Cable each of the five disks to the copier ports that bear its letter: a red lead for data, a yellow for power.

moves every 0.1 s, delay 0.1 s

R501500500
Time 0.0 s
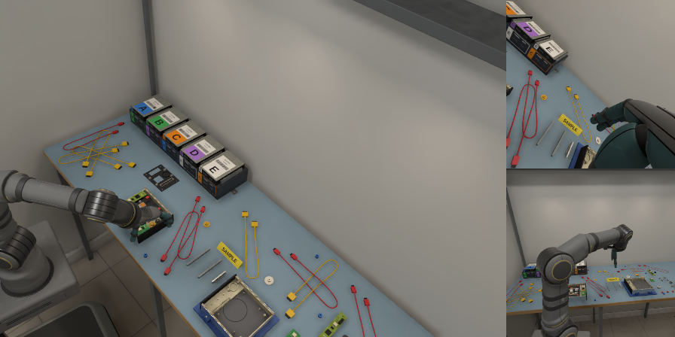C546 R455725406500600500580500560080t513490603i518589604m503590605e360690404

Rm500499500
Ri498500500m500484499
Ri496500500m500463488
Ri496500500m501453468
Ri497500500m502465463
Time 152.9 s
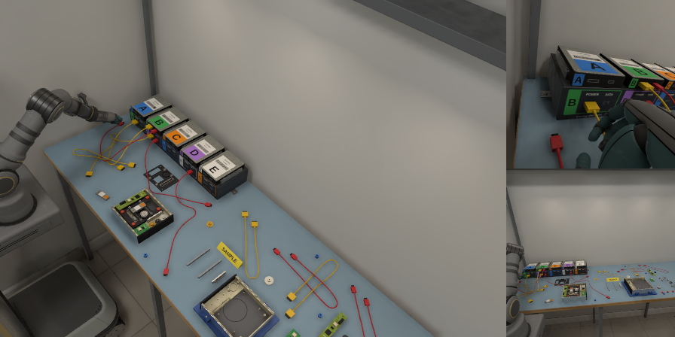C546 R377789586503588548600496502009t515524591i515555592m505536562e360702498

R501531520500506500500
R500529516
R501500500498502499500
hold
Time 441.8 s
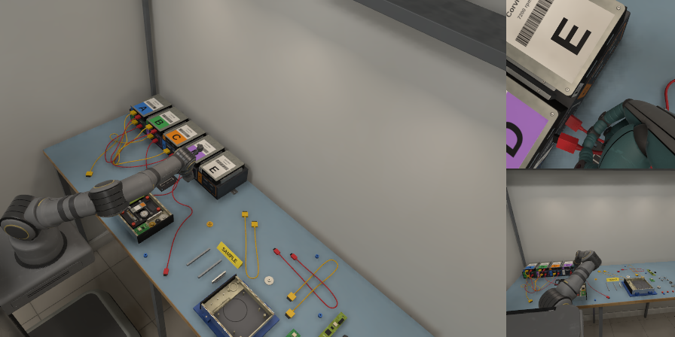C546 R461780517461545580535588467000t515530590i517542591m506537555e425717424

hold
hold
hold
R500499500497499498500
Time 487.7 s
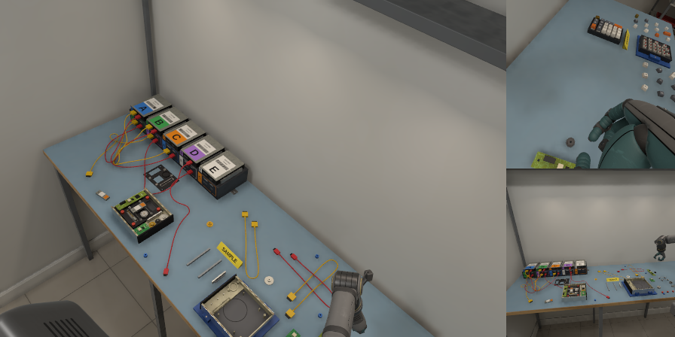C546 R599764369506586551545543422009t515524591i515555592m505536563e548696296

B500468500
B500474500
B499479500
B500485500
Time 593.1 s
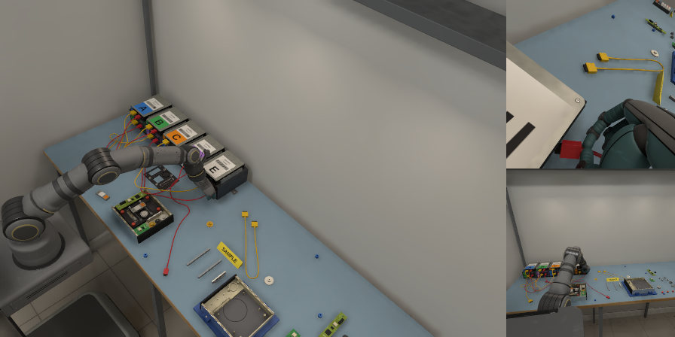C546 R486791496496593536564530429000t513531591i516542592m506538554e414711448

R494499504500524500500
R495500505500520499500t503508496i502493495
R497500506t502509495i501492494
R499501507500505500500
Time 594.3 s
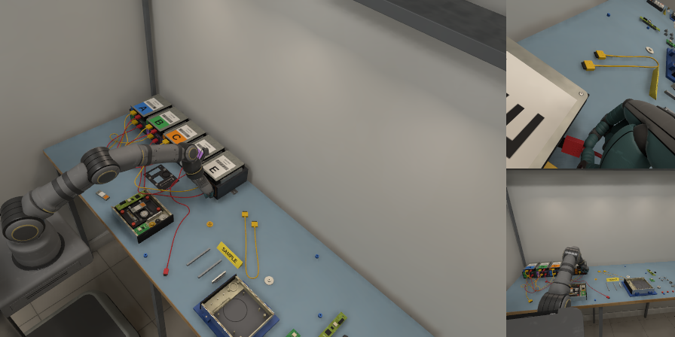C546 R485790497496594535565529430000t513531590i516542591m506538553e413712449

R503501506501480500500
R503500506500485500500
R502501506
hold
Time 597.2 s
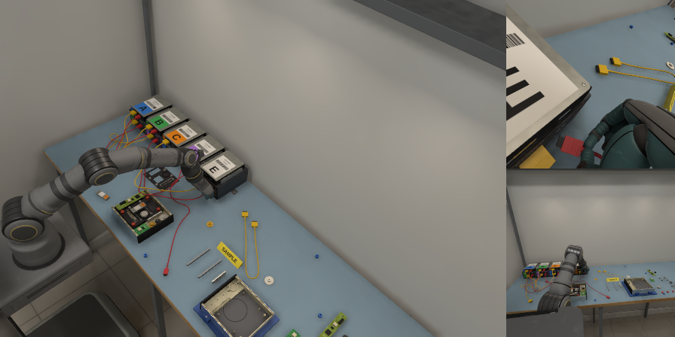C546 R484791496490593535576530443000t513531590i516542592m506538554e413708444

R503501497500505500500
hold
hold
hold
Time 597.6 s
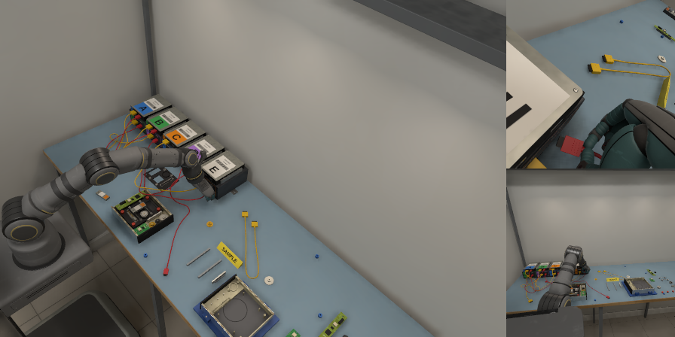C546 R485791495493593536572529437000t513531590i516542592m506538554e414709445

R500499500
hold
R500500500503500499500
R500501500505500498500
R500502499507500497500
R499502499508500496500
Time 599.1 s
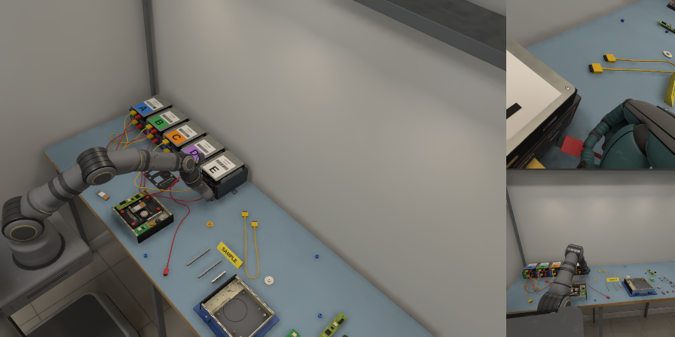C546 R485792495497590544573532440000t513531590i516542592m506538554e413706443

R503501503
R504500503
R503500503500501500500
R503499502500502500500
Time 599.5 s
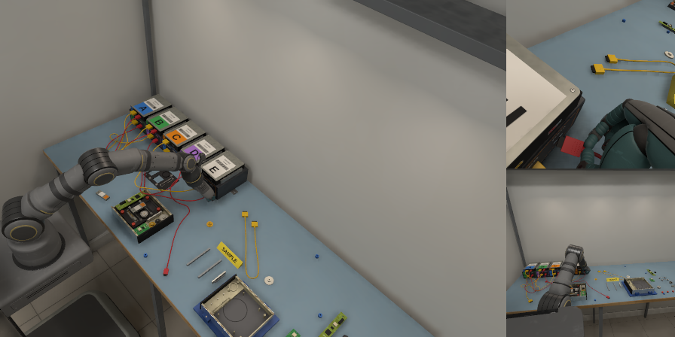C546 R486792496497590543573532440000t513531590i516542592m506538554e413707443

R502499501501507500500i501495497
R500499500500513500500t502505498i501494497
R499499501500519500500i501495497
R497499501500523500500i501494496m500500499
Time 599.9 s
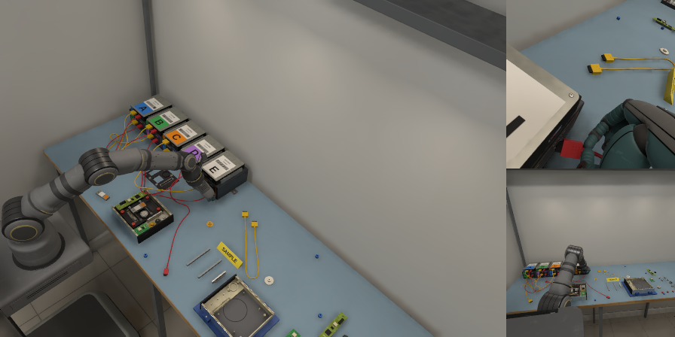C546 R487792496500590544568532434000t513531590i516542592m506538554e413708444

R496499503500526500500t502506497
R495499504499526501500t502507497i501493495
R495500506499523501500t502508496i499493495m500500499
R496499508499518501500t502509496i500492495
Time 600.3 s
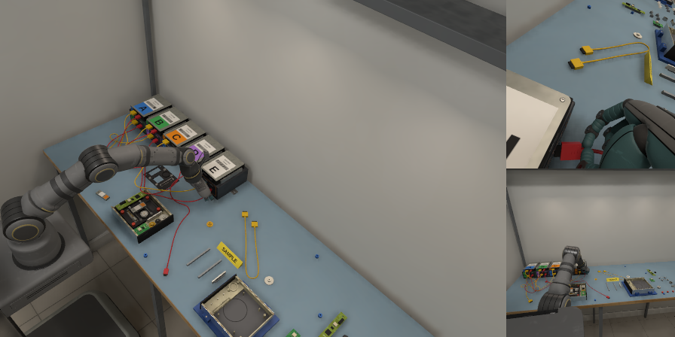C546 R486792496510590542550532419000t513531590i517541592m506538554e412709448

R498500508499510501500
R500500508499502502500
R501500507499493501500
R503500506499485501500
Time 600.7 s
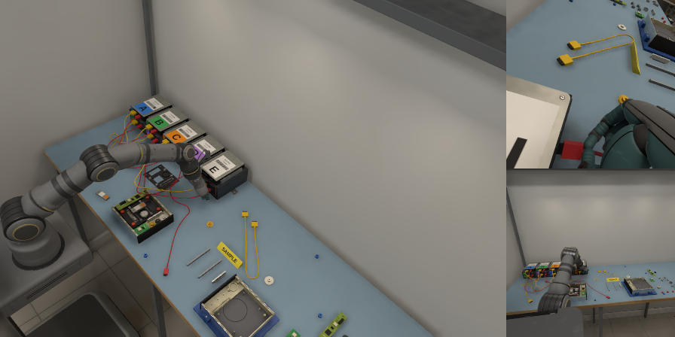C546 R484792497514591540540532414000t512531591i516542592m506538553e412712451

R504500506499480500500i502491494
R504500505500476500500
R504499506500475500500
R503500506501475500500
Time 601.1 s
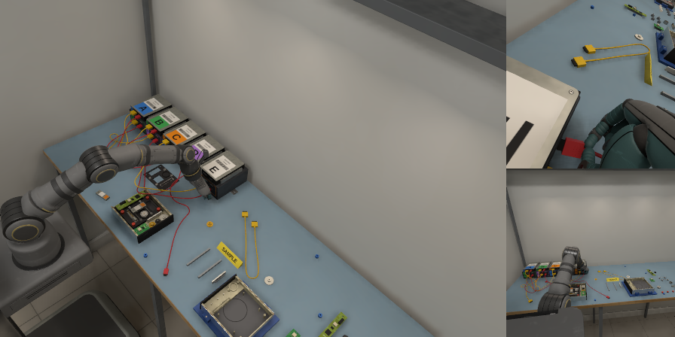C546 R485792497505591541556531423000t512532591i516543592m506538553e412711449

R503499506500477500500
R502499506501481500500
hold
R501499507501493500500
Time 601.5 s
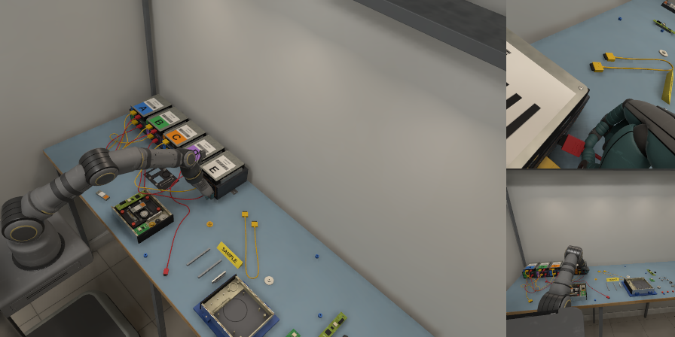C546 R485792497496591541571531437000t512532591i516543592m506538553e413709445

hold
hold
hold
hold
hold
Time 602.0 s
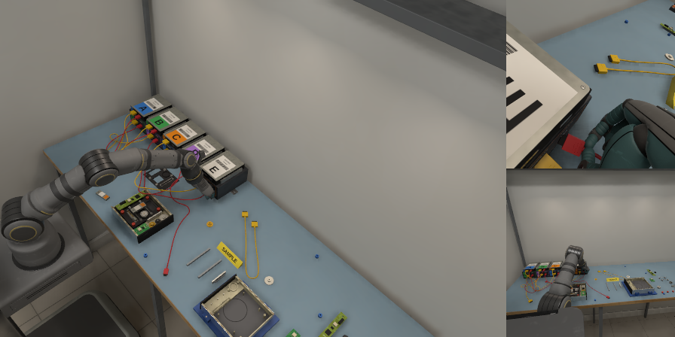C546 R485792497494591541574531440000t512532591i516543592m506538553e414709444

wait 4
R501500506
R499500504
R497500502
R495499500
R495499498
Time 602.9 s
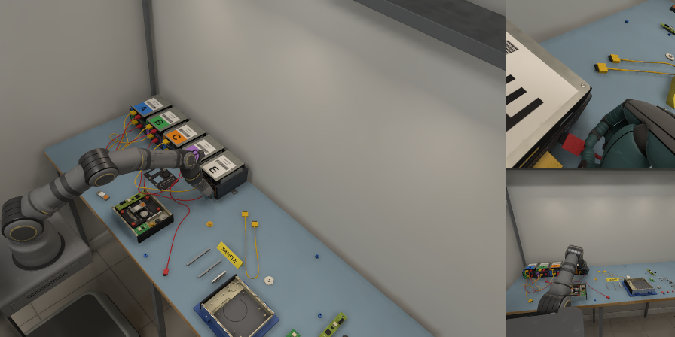C546 R484792497494591541574532440000t513532591i516542592m506538553e414708444

R496500497
R497500497t503506497i502493496
Rt502504498i501495497
Rm500500501
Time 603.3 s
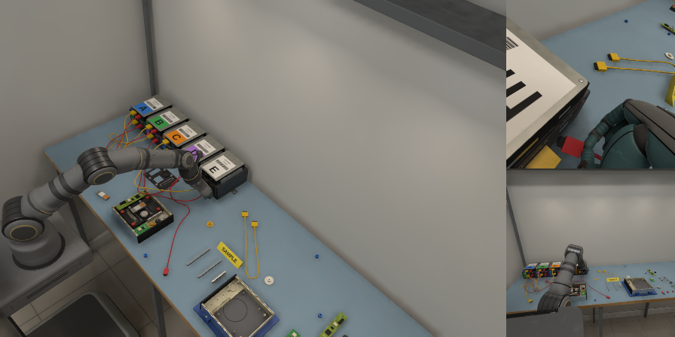C546 R483792497494591541574532441000t513532591i516542592m506538553e413707444

hold
hold
R498499497m500500501
R496500494500499499500
R493501489499498495500e490486501
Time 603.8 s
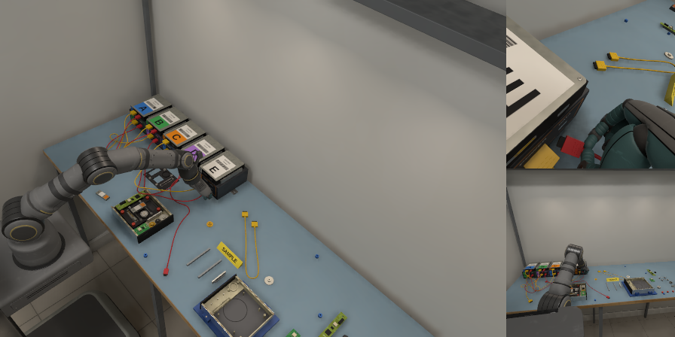C546 R483792497494591541574532441000t513532591i516542592m506537554e413706443

R491503485498496490500
R492505482497494483500
R493508480497493478500
R495509480498492476500
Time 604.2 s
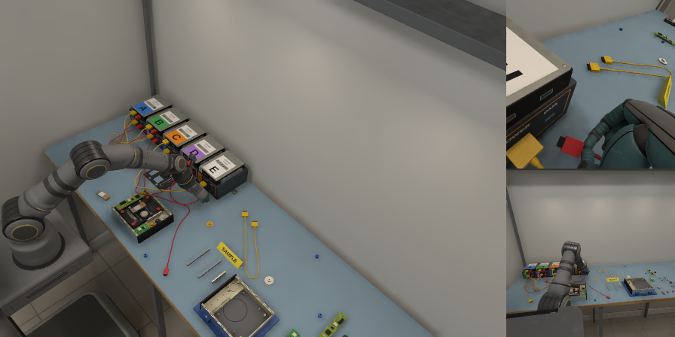C546 R481793492503592539579522443000t513532591i516542592m506537554e409702444

R496510482500493476500
R496510485501494480500
R497512488501496485500e476508535
R498512492501497490500e487509523
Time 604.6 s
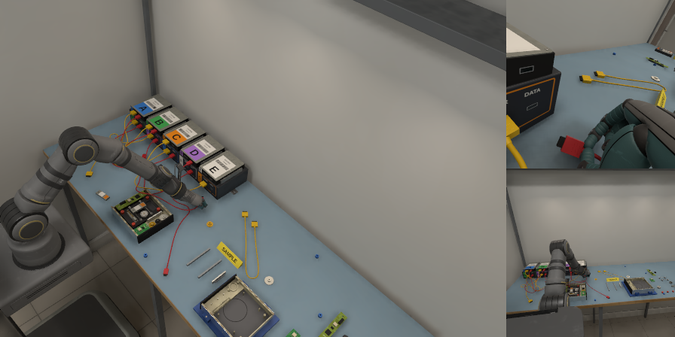C546 R480796487522589539586501449000t513532591i516542592m506537554e399698454

R499511495e496509513
R500509498e500506507
Re501504503
hold
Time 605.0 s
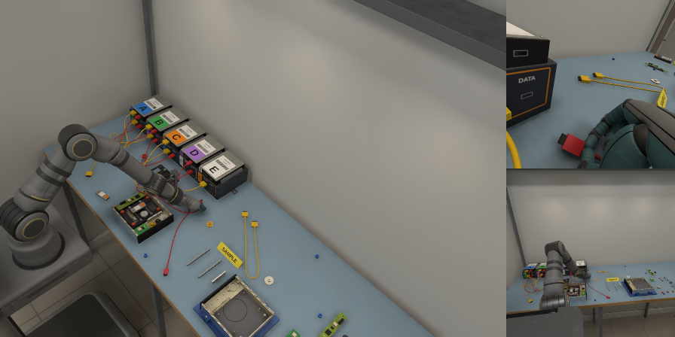C546 R480799485527587540587496451000t513532591i516542592m506537554e396701459

hold
Rt502505497i501494496
Rt503506497m500500499
Rt502507496i501493495
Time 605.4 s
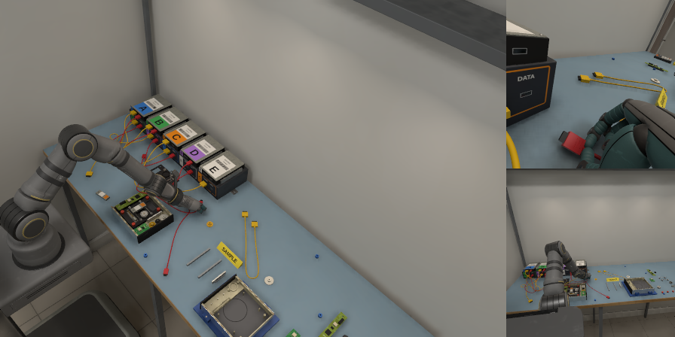C546 R480799485527587540587496451000t513531591i517542592m506537554e396701460

Rt501504498i499495496
Rt500493502i498506500m500499503
Rt500481503i497524502m499499507
Rt500477502i497529502m499499507
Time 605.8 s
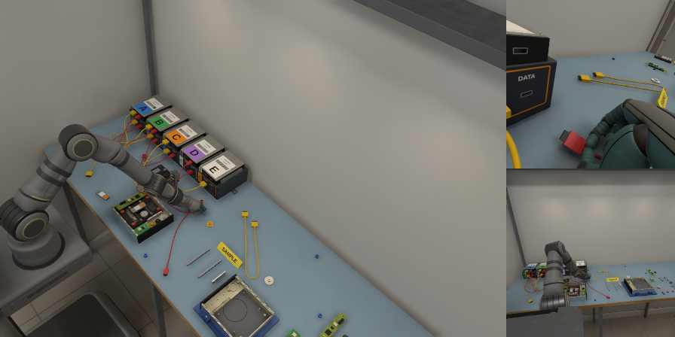C546 R480800485527587540587496451000t513529591i516545591m506537555e396701460

Rt499477501i497523501m500500505
Rt499481499i499510499m500500503
Rt498486499
Rt498489499
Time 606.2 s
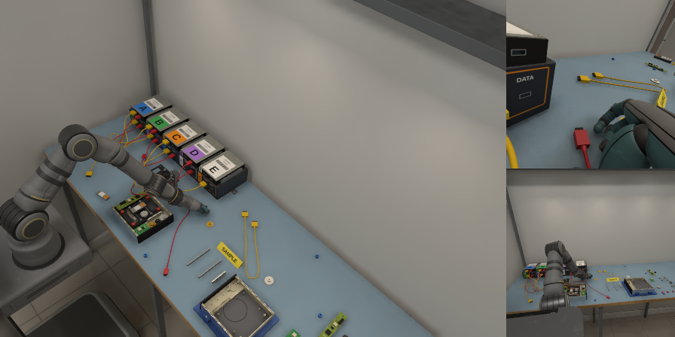C546 R480799485527587540587496451033t515508592i513571593m505536562e396701460

Rt497492498
Rt497494499
Rt497496499
R499502501t497497499
Rt497498499
R499501501t497499499
Rt498500499
hold
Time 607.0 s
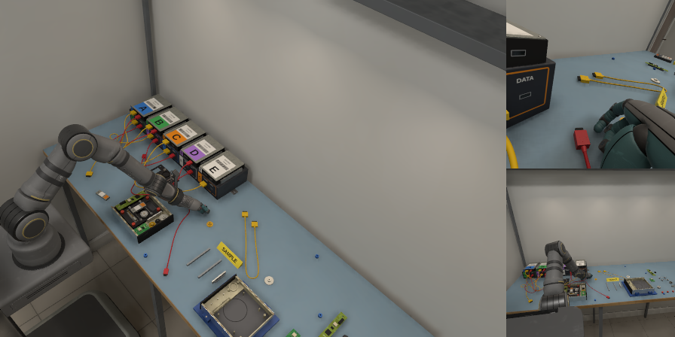C546 R480799485527587541587496451037t514504592i513571593m505536562e396701459

Rt498500499
Rt498501499
hold
R500500500t499502499
hold
R501498499t500502499
R501493500t501501499
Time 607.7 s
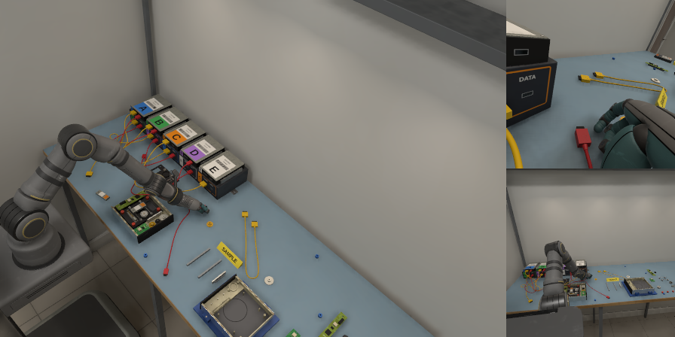C546 R480799486527587540587496451035t514506591i513571593m505536562e396701460

R501486500t501501500
R499480499t500507499i500494499
R498477496t499512499i501489499
R496478492t499512499i501489499
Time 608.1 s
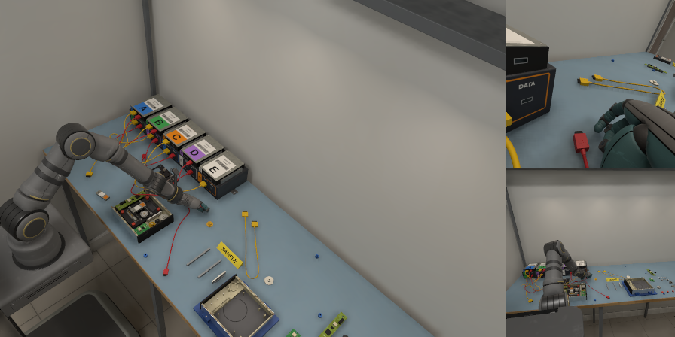C546 R480796486527587540587496451031t515509591i513570593m505536562e394699459

R493480489t500510500i501490500
R492484487t501507500
R491487486t500502500i500499499
R493490488t500495499i501497498m500500499
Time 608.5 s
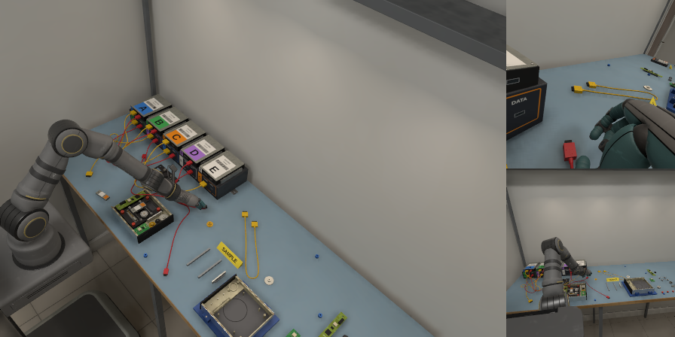C546 R478790483527587540587496451012t514522591i514557592m505536562e391695456

R495492491t499496500i500498500m500501500
R497495494t500502500
Rt501503501m500500501
Rt501503500
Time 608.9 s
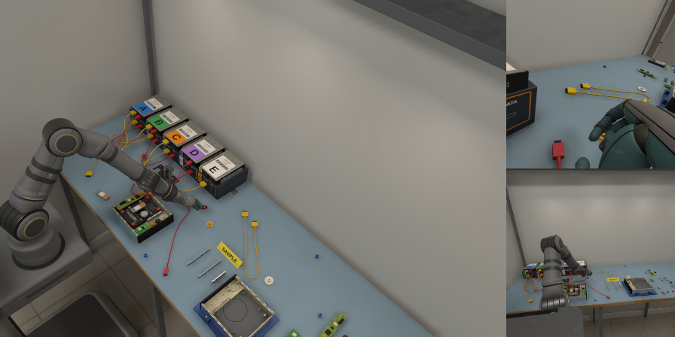C546 R476787480527587540587496451013t514520590i514555592m505537562e389691454

Rt500502499i500496499m500500499
Rt500501500i500499500m500501500
Rt500501499i500498499m500500499
R500500500t500501500i500501500m500500501
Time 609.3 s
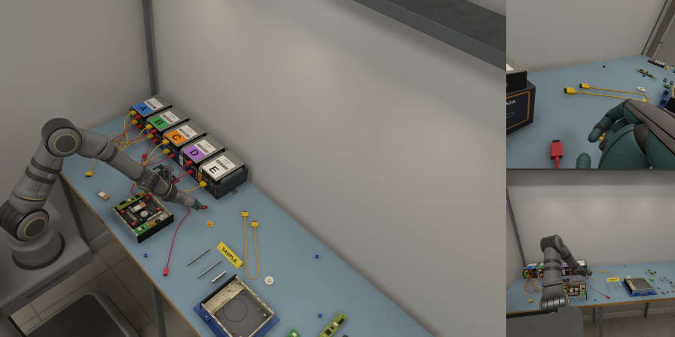C546 R476787479527587540587496451008t514524590i515553591m505537562e389691453

R500497500i500501500
R500492500
R500483500500501500500
R500472500500504500500
R498467502500509499500t500499500
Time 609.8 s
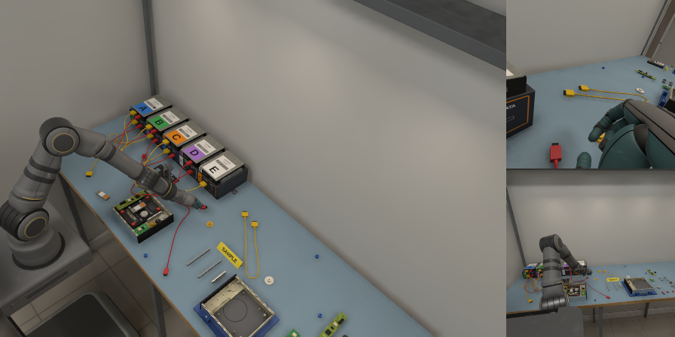C546 R476784479527587540587496450008t514525590i515554592m505537563e388690453

R496466504500516499500
R492474506500524500500
R490484508500531501500
R488492509500536502500
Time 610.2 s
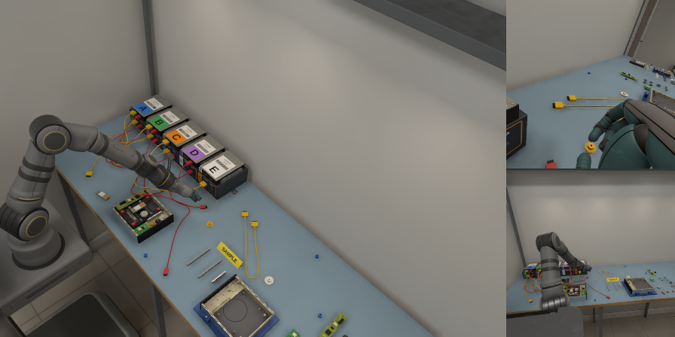C546 R475775480535587535577494437009t514524590i515554592m505537563e384687451

R487498510500539501500
R487501510500539501500
R489506510500538501500
R492512509500534501500e511530529
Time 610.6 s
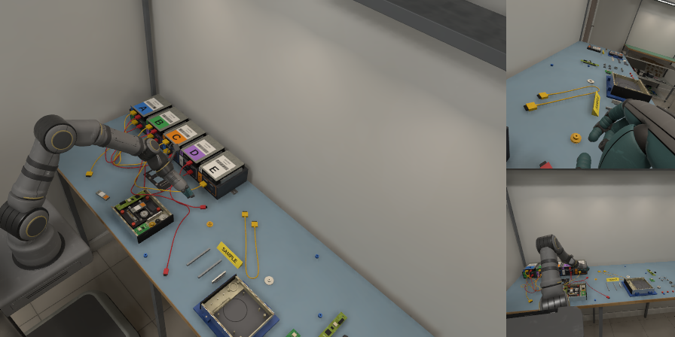C546 R472774483545587520547495412009t514524590i515554592m505537563e385690455

R495520508500528501500
R499526506500522500500
R502530505500515500500
R504529503500510500500
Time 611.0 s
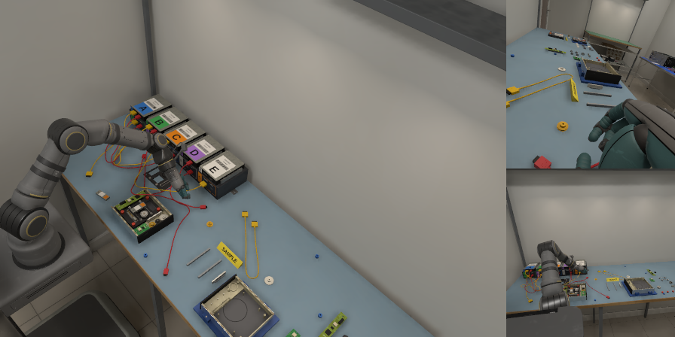C546 R470779485548587506520496402009t514524590i515554592m505537563e388699463

R504524501
R503517500
hold
hold
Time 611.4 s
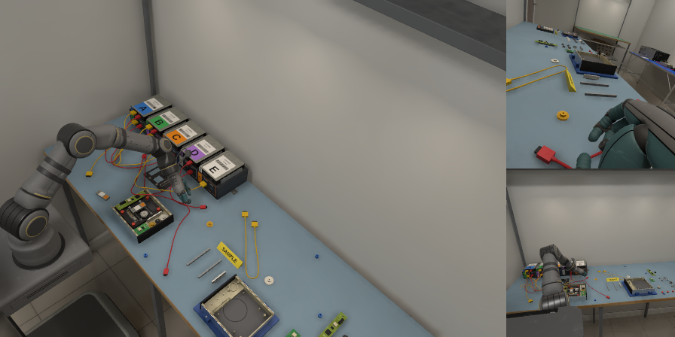C546 R471786485548587502513496401009t514524590i515554592m505537563e392706467

hold
R501500499
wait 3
R504504500500499500500
R508510500500497500500
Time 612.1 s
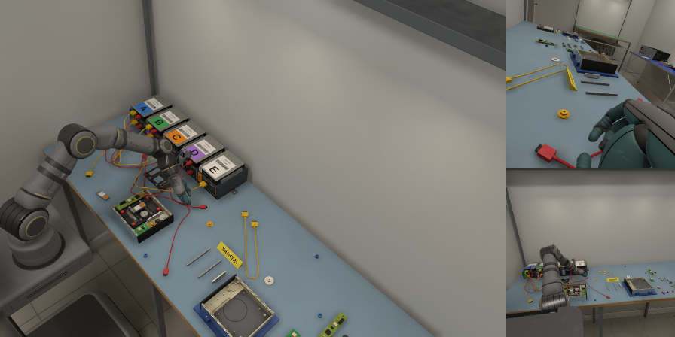C546 R472787485548587503513496401009t514524590i515554592m505537563e392707467

R516520500500494500500
R521528500500492500500
R520531500500492500500
R515529500500494500500
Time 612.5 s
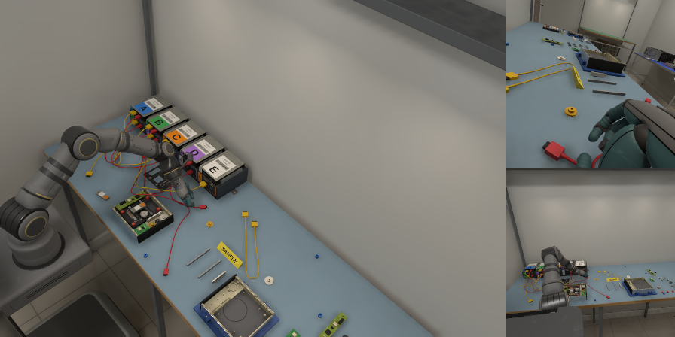C546 R475792485548587504517495402009t514524590i515554592m505537563e394710468

R509521500
R504515500
hold
hold
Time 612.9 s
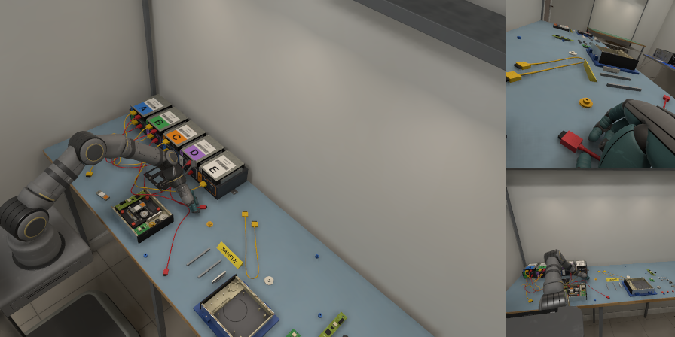C546 R479799486548587507522495403009t514524590i515554592m505537563e397715469

hold
R501501499500499500500t500500501
Rt500504501i501495500
hold
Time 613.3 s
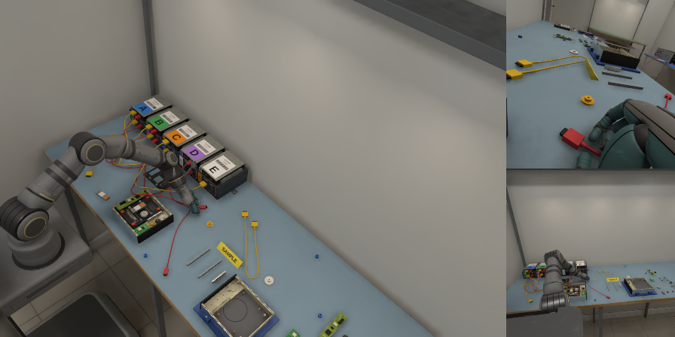C546 R479800486548587507523496403008t515524590i515554592m505537563e397716469

R501501499500500500500i501495500
Rt499503500i500495500
Ri500495500
Ri500495500
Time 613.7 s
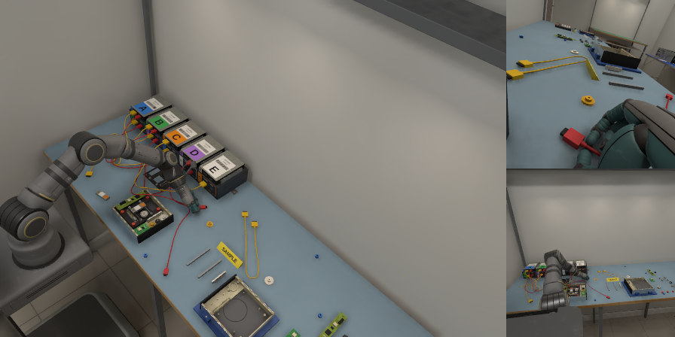C546 R479800486548587508523496403002t515527591i516548592m505537563e397715469

Rt500503500i501495499
Rt500504500i501495499
Rt500504500i501496499
Rt499505500i500496499
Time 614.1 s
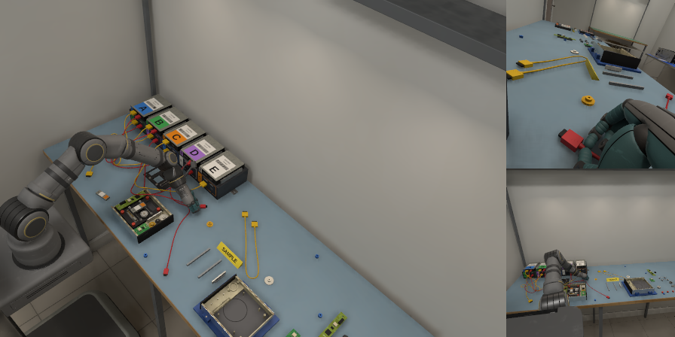C546 R479800486548587508523496403000t515529591i516543592m505537563e397715469

hold
Rt499501499i500499499
Rt500504498i501496497m500500499
Rt500507496i501493495m500500497
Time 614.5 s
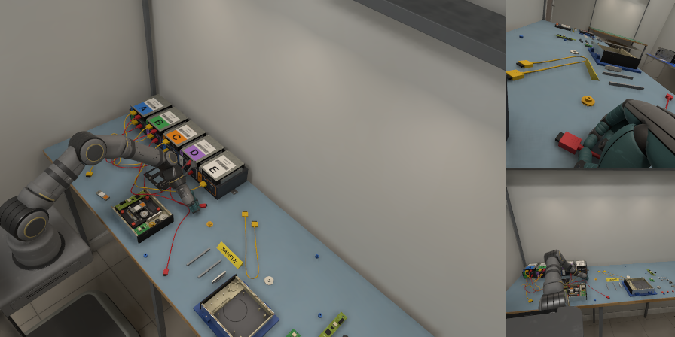C546 R479800486548587508523496403000t515530591i516542592m505537563e397715469

Rt501509495i502492494
Rt500509496m500500497
R501499500m500500497
R501497500
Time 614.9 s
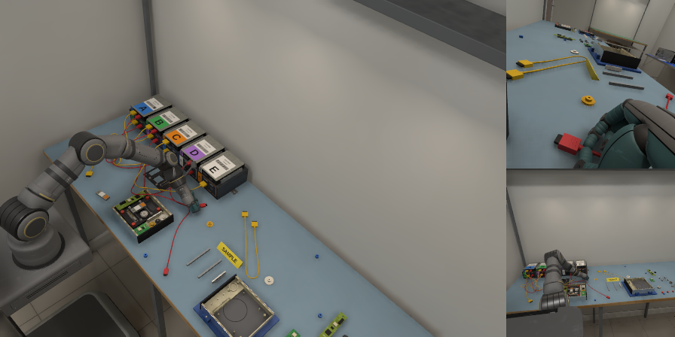C546 R479800486548587508523496403000t515530590i516542591m505537559e397715469

R501492501m500500497
R502485503
R503481504t500506497i501494496m500500497
R503481504t500504498i501496497
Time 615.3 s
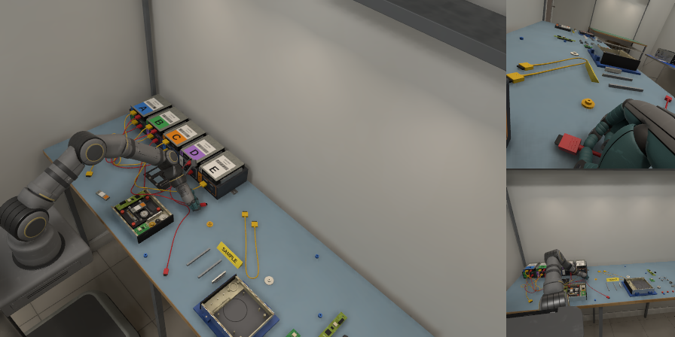C546 R479798486548587508523496403000t515530590i516542592m505537556e397715469

R502486503m500501498
Rm500501500
R501496501
hold
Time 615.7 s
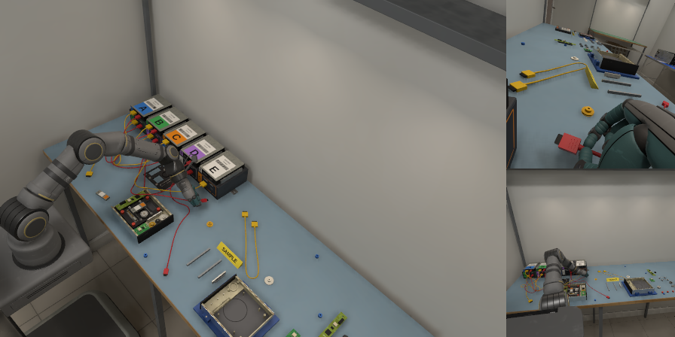C546 R480794487548587508523496403000t515530590i516543592m505538554e397713468

hold
hold
hold
R500499499500498500500
R500497499501494500500e494492500
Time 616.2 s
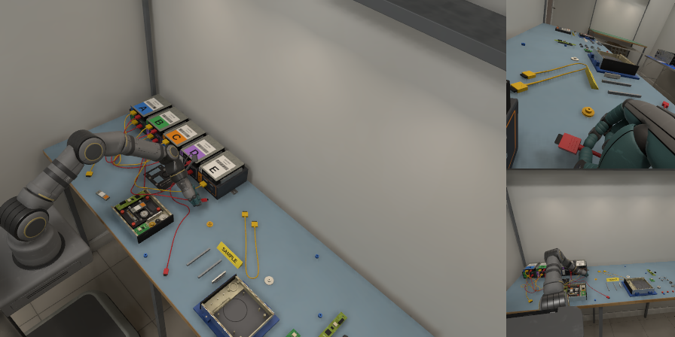C546 R480793488548587508523496403000t515530590i516543592m505538554e397713468

R500495498502488500500
R500494498504481499500
R499493497505473500500
R499493497506467500500
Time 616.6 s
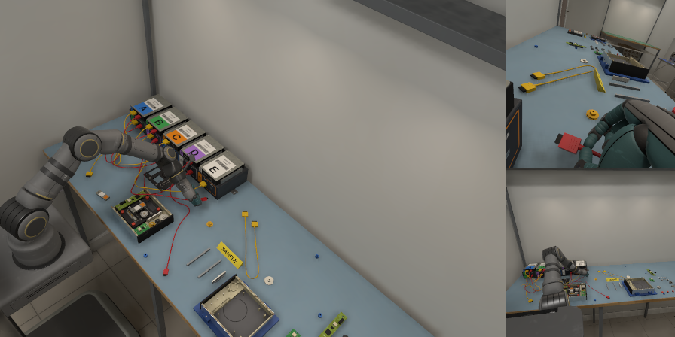C546 R480792487547587515535497406000t515530590i516543592m505538554e395709467

R499495497507462501500
R501497499507461501500
R503500503507463502500
R506502507505468503500
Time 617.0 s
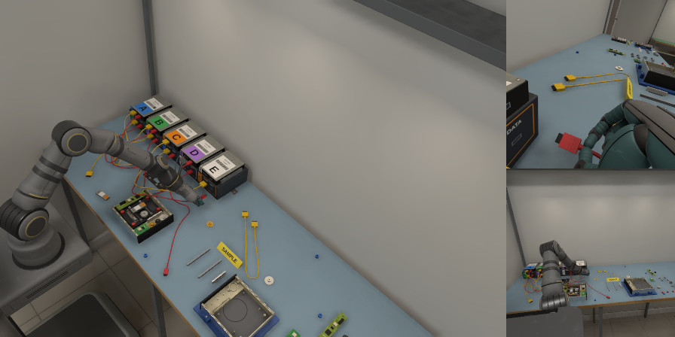C546 R480790488537585537567503426000t515530590i516543592m505538554e391700462

R510503512504476503500
R513504514503483502500
R513503514502490501500
R511502512
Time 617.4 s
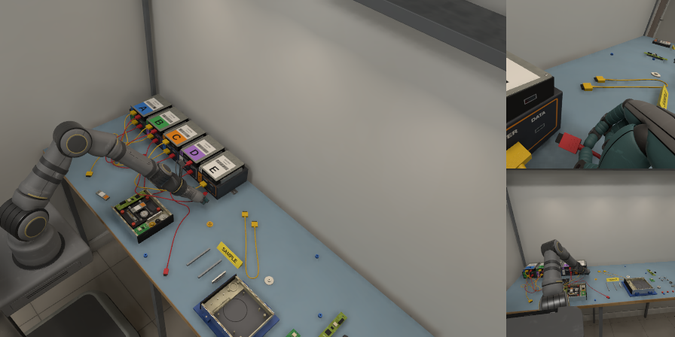C546 R483792492523584549584508447000t515530590i516543592m505538554e393700461

hold
R505500504
hold
hold
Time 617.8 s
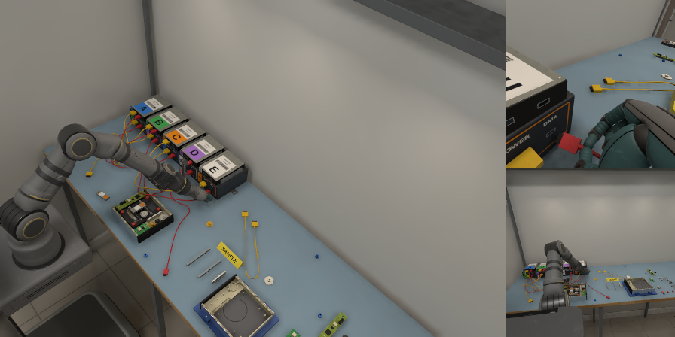C546 R485792494522584550585508448000t515530590i516543592m505538554e396701459

hold
hold
R500501499501500503500t500505498i501495497
R500501500503499507500i501494497m500500499
R501502500506498514500
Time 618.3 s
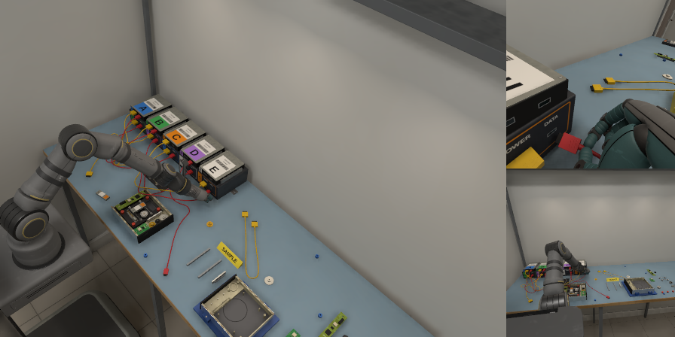C546 R485792494521584550585509448000t515530590i517542592m505538554e396701459

R501500500509497521500
R502499501512497525500t500506497
R502496501514497527500t500507497i500493496m500500499
R502496502513498523500t500508496i500492495
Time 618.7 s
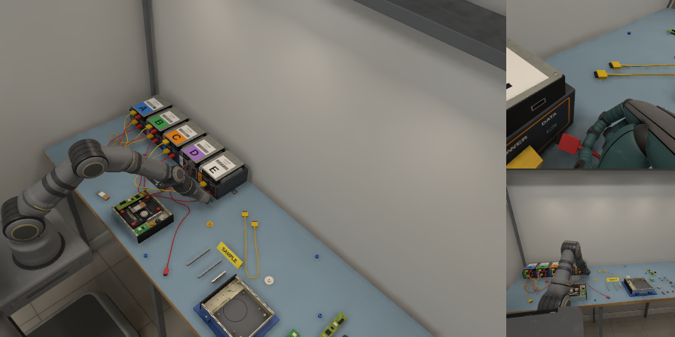C546 R484794494504582557582529451000t516530591i517542592m505538553e408700444

R503496502511498518500t500509495i500492494
R502497501508499511500t501511494i501491493
Rt500510495i500492494
Rt500506497i500494496
